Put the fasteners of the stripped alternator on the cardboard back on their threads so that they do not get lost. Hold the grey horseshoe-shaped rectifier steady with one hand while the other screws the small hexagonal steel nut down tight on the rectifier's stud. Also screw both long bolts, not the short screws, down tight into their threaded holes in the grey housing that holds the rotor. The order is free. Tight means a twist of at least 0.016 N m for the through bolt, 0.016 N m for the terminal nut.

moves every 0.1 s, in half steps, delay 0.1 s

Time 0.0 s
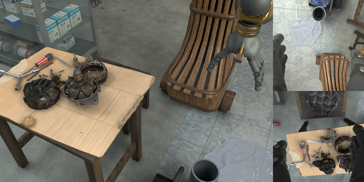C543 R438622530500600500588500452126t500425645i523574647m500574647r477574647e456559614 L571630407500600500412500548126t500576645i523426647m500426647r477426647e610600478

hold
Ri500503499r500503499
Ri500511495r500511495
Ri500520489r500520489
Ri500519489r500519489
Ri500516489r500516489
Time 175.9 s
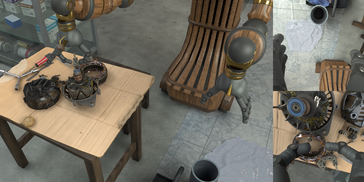C543 R437653456502600493400502506024t500477629i523602629m500519631r477602629e482619528 L571666407500600500412500548126t500576645i523426647m500426647r477426647e610636478

hold
R503500499499498502500t500503500m500497500
R507504500499482502500t500501499i500499500m500497499
R512506500500462504500t500506497i500496503m500489495r500498502
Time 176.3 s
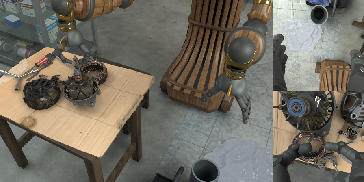C543 R438654456502600493400502504021t500479629i523602629m500518631r477602629e482619528 L571666407500600500412500548126t500576645i523426647m500426647r477426647e610636478

R518508502499444506500t500501499i500501500m500498499r500500499
R522512502500434507500t500505498i500498502m500492497r500498502
R518518502500446507500t500500502i500502498m500504503r500501499
R510520499500466504500r500504497
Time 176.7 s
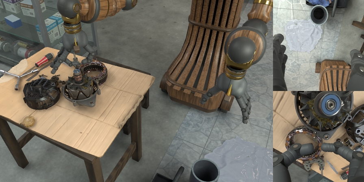C543 R442656456500600493408497462010t500483627i523600631m500511628r477599632e485622529 L571666407500600500412500548126t500576645i523426647m500426647r477426647e610636478

R504520500499482502500t500499501r500503497
R502516501
R502508501
hold
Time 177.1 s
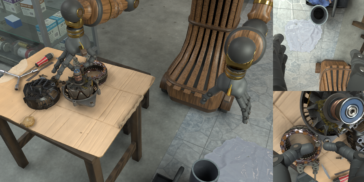C543 R442660456499600493413496451016t500482629i523602629m500516631r477602629e487624530 L571666407500600500412500548126t500576645i523426647m500426647r477426647e610636478

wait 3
Rt500505500m500496500
Rt500506500m500495500
R499500502m500495500
Rt500504500m500495500
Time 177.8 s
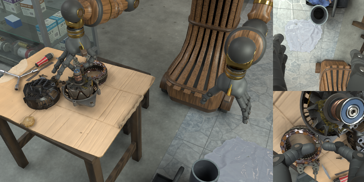C543 R443660456499600493413496451010t500485629i523602629m500513631r477603629e487624530 L571666407500600500412500548126t500576645i523426647m500426647r477426647e610636478

Rt500503500m500495500
R500498500t500498500m500495500
Rt500500499m500497498
Rt500502498i500499501m500495496r500497503
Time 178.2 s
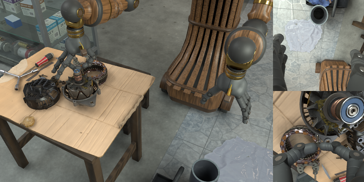C543 R442660456499600493413496451003t500488629i523602629m500509631r477603629e487624530 L571666407500600500412500548126t500576645i523426647m500426647r477426647e610636478

Rt500504498i500498502m500495497r500495504
Ri500497503r500494505
R500500500500502500500t500505498i500496503m500494497r500495504
R500500500501512498500i500495504m500493496r500494505
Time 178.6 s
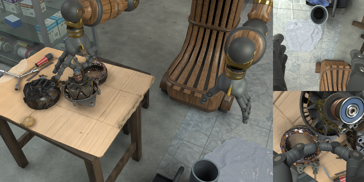C543 R442660456499600493413496451002t500488629i523601630m500508630r477598633e487624530 L571666407500600500412500548126t500576645i523426647m500426647r477426647e610636478

R500500500499524497500t500505497i500494504m500492495r500494504
R500500500499530497500
R499500502499534497500t500506496i500496503m500490494
R500500500501534498500t500507496i500497503m500489494r500495503
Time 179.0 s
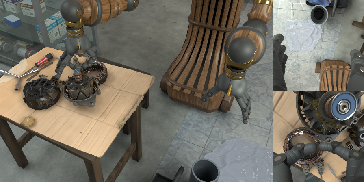C543 R442660456500600493406497465003t500488629i523594635m500508631r477591638e487624530 L571666407500600500412500548126t500576645i523426647m500426647r477426647e610636478

R500500500501532498500t500508496i500496503m500488493r500494503
R500500500499528497500t500508495i500494504r500494503
R500502500498522499500t500509495i500493504m500487492r500496503
R500502500500512500500i500493504m500486491r500497502
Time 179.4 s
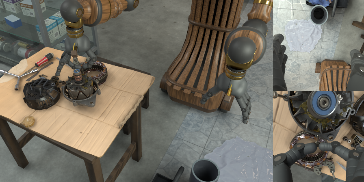C543 R442660456500600493401499489003t500488629i523590638m500508631r477585641e487624530 L571666407500600500412500548126t500576645i523426647m500426647r477426647e610636478

Rt500510494i500494504m500485491r500496502
Ri500494503m500485490r500496502
hold
Rt500508495m500488493r500498501
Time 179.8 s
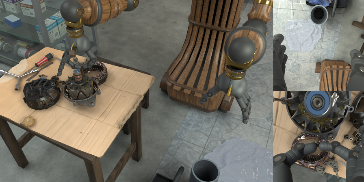C543 R442660456500600493400499495003t500488629i523582643m500508631r477581644e487624530 L571666407500600500412500548126t500576645i523426647m500426647r477426647e610636478

Rt500503499i500502499m500496498r500500499
Rt500499500i500503499m500501500r500501499
Rt500498500i500503499m500502500
Rt500496500m500504500
Rt500495500m500505500
Rt500494500i500509494m500507500r500511494
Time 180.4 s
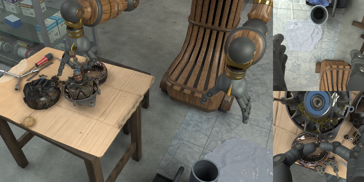C543 R442660456500600493400499495006t500486629i523583643m500510631r477581643e487624530 L571667407500600500412500548126t500576645i523426647m500426647r477426647e610636478

Rt500497500i500513491r500515491
Ri500513491r500513492
Ri500509493r500510493
Ri500506496r500508494
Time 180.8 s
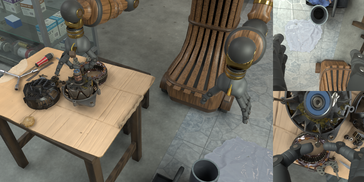C543 R442660456500600493400499494017t500482629i523594635m500517631r477594636e487624530 L571666407500600500412500548126t500576645i523426647m500426647r477426647e610636478

Ri500504497r500506495
Ri500504497
hold
Rr500501499
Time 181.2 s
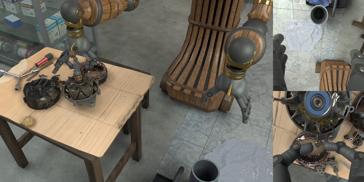C543 R442660456500600493400499494018t500481629i523602630m500517631r477602630e487624530 L571666407500600500412500548126t500576645i523426647m500426647r477426647e610636478

R499496502t500497500m500503500 Lt500496500i500504500m500504500r500504500
R502484501499500502500 Lt500488500i500512500m500512500r500512500
R501472503495498504500 Lt500488500i500512500m500512500r500512500
R498464515491488506500 Lt500490500i500511500m500511500r500511500
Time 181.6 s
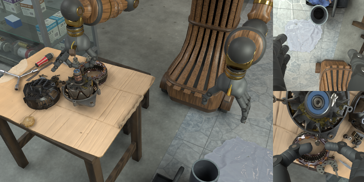C543 R442658456499600492400498494022t500479629i523603629m500519631r477602629e487624530 L571667407500600500412500548116t500568645i523435647m500435647r477435647e610636478

R497462531489476510500 Lt500493500i500511500m500511500r500511500
R494478555489458514500 Lt500494500i500511500m500511500r500511500
R492496577492444516500 Lt500494500i500511500m500511500r500511500
R490510588500444512500 Lt500493500i500511500m500511500r500511500
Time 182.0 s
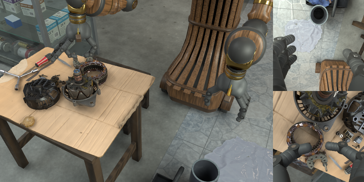C543 R441652465492598483405488470024t500478629i523603629m500520631r477602629e486629540 L571667407500600500412500548094t500559646i523448647m500448647r477448647e610636478

R491518586506450509500 Lt500492499i500511500m500511500r500511500
R494518574510460506500 Lt500491499i500511500m500511500r500511500
R496516556511470502500 Lt500490500i500512500m500512500r500512500
R497508531507484500500 Lt500490500i500512500m500512500r500512500
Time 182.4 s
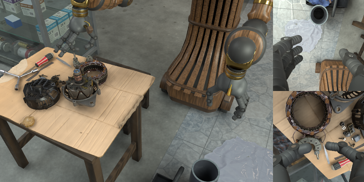C543 R440655483492598485423484439024t500478629i523603629m500520631r477602629e481633560 L571666407500600500412500548072t500551645i523461647m500461647r477461647e610636478

Lt500490500i500512500m500512500r500512500
Lt500490500i500513500m500513500r500513500
Lt500489500i500513500m500513500r500513500
R500500500 Lt500488500i500506500m500506500r500506500
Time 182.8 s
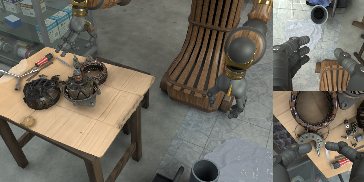C543 R439656485493599486425485435024t500478629i523603629m500520631r477602629e479633563 L571666407500600500412500548046t500540645i523476647m500476647r477476647e610636478

Rt500497504i500498502m500504503r500498502 Lt500488500i500505500m500505500r500505500
Rt500484513i500490508m500517513r500490508 Lt500487500
Rt500466517i500481513m500536517r500480513 Li500501499m500501499r500501499
Rt500454512i500479513m500546511r500476514 Lt500496499i500503499m500503499r500503499
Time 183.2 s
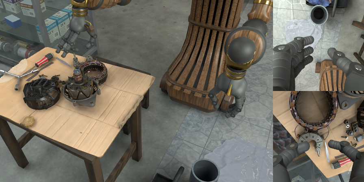C543 R439656485493599486425485435043t500470638i523597634m500531640r477597634e479633563 L571666407500600500412500548026t500526645i523482647m500482647r477482647e610636478

Rt500462504i500481510m500532503r500481510 Lt500498498i500502499m500502499r500502499
Rt500476499 Lt500499499
Rt500489497m500508498
hold
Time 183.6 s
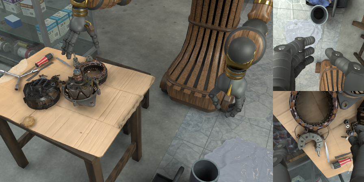C543 R439656485493599486425485435125t500426646i523576646m500569648r477575646e479633563 L571666407500600500412500548021t500523644i523484646m500484646r477484646e610636478

Rt500500499i500497500m500500499r500497500
R500500500502492501500t500509500i500489500m500489500r500489500 Lt500495498i500503499m500503499r500503499
R501502503502480504500t500512500i500488500m500488500r500488500 Lt500497501i500499501m500499501r500499501
R502502504504468505500t500511500i500489500m500489500r500489500 Lt500497501i500498501m500498501r500498501
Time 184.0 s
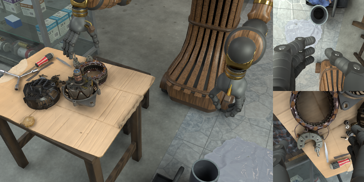C543 R439656485493599487428485432117t500430646i523567647m500565647r477566647e479633563 L571666407500600500412500548018t500521644i523485646m500485646r477485646e610636478

R501502506504458505500t500508500i500489500m500489500r500489500 Lt500497500i500501500m500501500r500501500
R500504504506454506500t500506500i500489500m500489500r500488500 Lt500500501i500499500m500499500r500499500
R500504504506454506500t500506499i500489500m500489500r500488500 Lt500500501
R501504503506456506500t500507499i500489500m500491500r500490500
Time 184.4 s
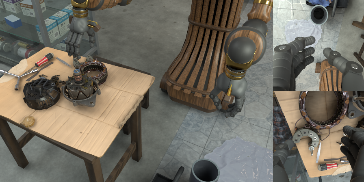C543 R440657486492599488454486412093t500440646i523553647m500552647r477552647e480633564 L571666407500600500412500548017t500519645i523484646m500484646r477484646e610636478

R500504504506456506500t500508499i500495500m500496500r500495500
R501504506506454506500t500509500i500496500m500497500r500497500
R500504504506454506500i500500499m500500499r500500499
R501506503507454504500t500502501i500496500m500496500r500496500
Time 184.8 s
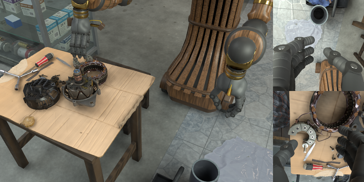C543 R440658487492599490488489401079t500449645i523546647m500546647r477545647e480633564 L571666407500600500412500548018t500519645i523483646m500483646r477483646e610636478

R501506503507454504500t500502500i500499500m500499500r500499500
R501508503508454502500i500498500m500498500r500498500
R501510506509456501500t500509499i500495500m500496500r500496500
R501514503508460498500t500503499i500500501m500501500r500501500
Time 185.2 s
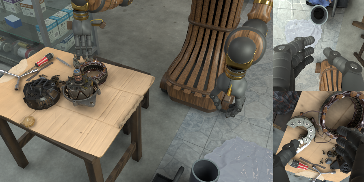C543 R440660488493599493524495403074t500452645i523544646m500543646r477543646e481634563 L571666407500600500412500548018t500519645i523483646m500483646r477483646e610636478

R500520500509464494500i500501500m500501500
R500520500510474492500t500499500
R500516500509482494500r500501500
R500508500505490496500
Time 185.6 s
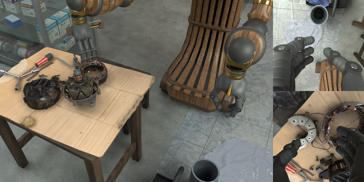C543 R440665488499600498546499411071t500454645i523543647m500543647r477544646e481633560 L571666407500600500412500548018t500519645i523483646m500483646r477483646e610636478

R500502500
hold
hold
R500510500
R499520502
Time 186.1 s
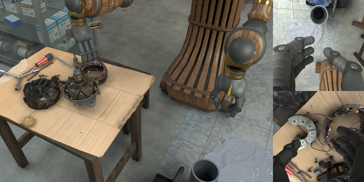C543 R440665488500600500549500413071t500454645i523544646m500543647r477544646e481633559 L571666407500600500412500548018t500519645i523483646m500483646r477483646e610636478

R499528502
R500532500
R501532498
R500530500
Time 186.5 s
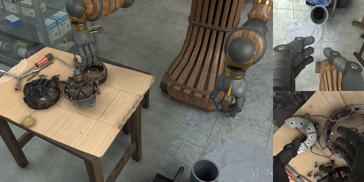C543 R440671488500600500549500413071t500454645i523544646m500543647r477544646e483634559 L571666407500600500412500548018t500519645i523483646m500483646r477483646e610636478

R500526500
R501524503
R500520500
R500516500
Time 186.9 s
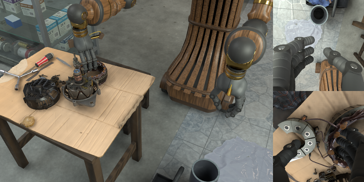C543 R440678488500600500549500413071t500454645i523544646m500543647r477544646e484635560 L571666407500600500412500548018t500519645i523483646m500483646r477483646e610636478

R500508500
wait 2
Rt500504500i500496500m500496500r500496500
Rt500505500i500495500m500495500r500495500
Rt500505500i500495500m500495500r500495500
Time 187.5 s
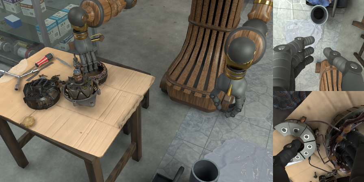C543 R440680488500600500549500413070t500455645i523543646m500543647r477543646e485635560 L571666407500600500412500548018t500519645i523483646m500483646r477483646e610636478

Rt500505500i500495500m500495500r500495500
Rt500505500i500500501m500495500r500500501
Rt500505500i500501500m500495500r500501500
Rt500505500m500495500
